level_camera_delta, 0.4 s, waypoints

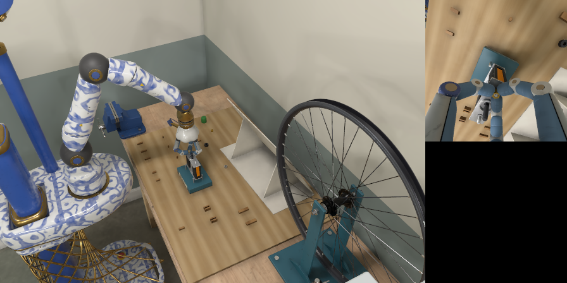R -136 1009 1081, -1 100 0, 93 1 36, 6, tips 0 -11 132, 10 5 132, -9 6 133. Base. Camera 1140, -3 66 75, 100 4 0

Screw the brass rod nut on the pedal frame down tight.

R500500499501454500503t500498500i502501500m499501500 B500500500
